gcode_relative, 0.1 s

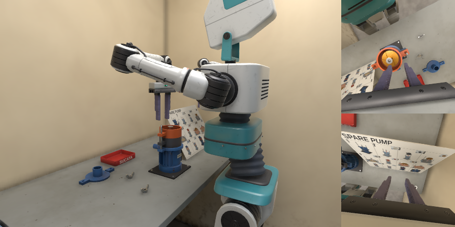R 352 -385 290, 0 0 -100, 0 -100 0, 50. L 379 22 272, 0 0 -100, 30 95 0, 44. Base. Camera -190 880 457, 51 -84 -16, -85 -52 1

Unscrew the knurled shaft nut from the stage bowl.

T2 G91 G1 X-7.9 Y-8.5 Z-3.1 A0.1 B-0.1 C-3.7 S43.6
